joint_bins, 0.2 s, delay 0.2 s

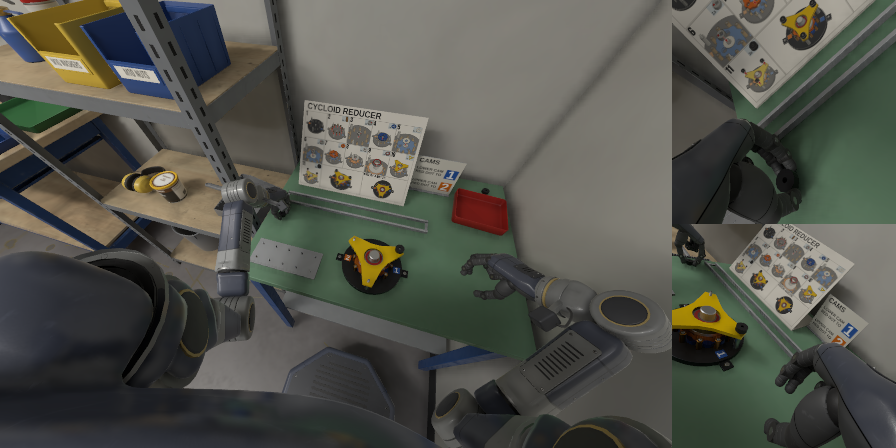R joints 27 9 10 117 47 -107 -40, 389 -240 127, 4 26 -97, 86 48 16, 36, tips 15 21 124, 23 73 125, 6 72 125, -10 40 66, -22 39 59. L joints 37 22 -17 83 23 -71 -27, 535 344 15, 0 0 -100, -99 10 0, 19, tips 15 -27 124, 24 -60 125, 6 -63 125, -10 -40 66, -21 -39 60. Torso joints 631. Base. Head 16 54. Camera 103 20 643, 56 16 -81, 28 -96 0

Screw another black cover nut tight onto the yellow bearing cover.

128 128 128 128 128 128 128 96 128 128 128 128 128 128 128 128 128 128 128 128 128 128 128 127 128 128 136 126 121 132 5 129 125 126 128 131 127 128 130 127 128 128 126 129 128 127 128 128 128 128 128 128
